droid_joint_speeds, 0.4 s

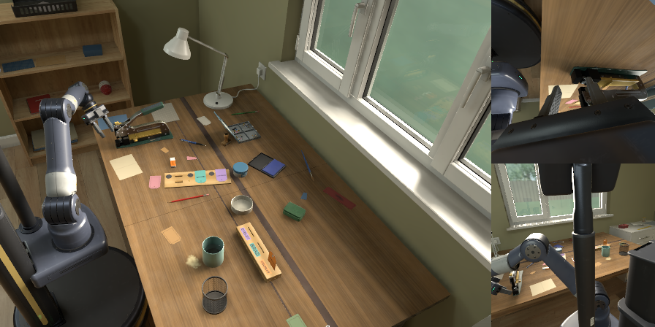R joints -60 45 58 -29 102 129, 388 356 820, 22 -57 -79, 93 36 -1, 50. Torso joints 266. Base. Camera -30 -1145 1929, 49 57 -66, 79 -62 5

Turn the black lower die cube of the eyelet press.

[0.12, 0.15, -0.19, 0.06, 0.12, 0.15, 0.55, 0.000, 0.000, 0.000, 0.000]
